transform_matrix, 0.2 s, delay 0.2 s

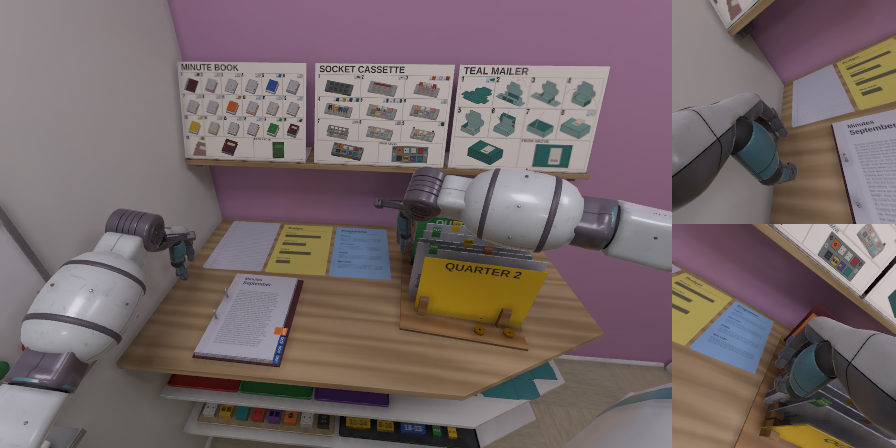R 652 -510 215, 0 -1 -100, 79 -61 0, 14, tips 22 40 153, 34 75 154, 9 75 154. L 896 65 157, 6 -2 -100, -98 20 -6, 52, tips 21 -22 153, 30 -94 154, 6 -94 154. Base. Head -26 34. Camera 126 -39 735, 75 -36 -56, -44 -90 0
right matrix: 0.611 0.791 0.002 0.652 0.791 -0.611 -0.005 -0.510 -0.003 0.005 -1.000 0.215; gripper: 0.014; thumb: 0.022 0.040 0.153; index: 0.034 0.075 0.154; middle: 0.009 0.075 0.154
left matrix: -0.197 -0.979 0.055 0.896 -0.980 0.196 -0.017 0.065 0.006 -0.058 -0.998 0.157; gripper: 0.052; thumb: 0.021 -0.022 0.153; index: 0.030 -0.094 0.154; middle: 0.006 -0.094 0.154
base: 0.000 0.000 0.000
head: -0.452 0.593

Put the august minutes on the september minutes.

right matrix: 0.612 0.791 0.002 0.641 0.791 -0.612 -0.004 -0.525 -0.002 0.004 -1.000 0.215; gripper: 0.015; thumb: 0.021 0.040 0.153; index: 0.033 0.076 0.155; middle: 0.009 0.076 0.154
left matrix: -0.198 -0.979 0.055 0.896 -0.980 0.198 -0.017 0.064 0.006 -0.057 -0.998 0.157
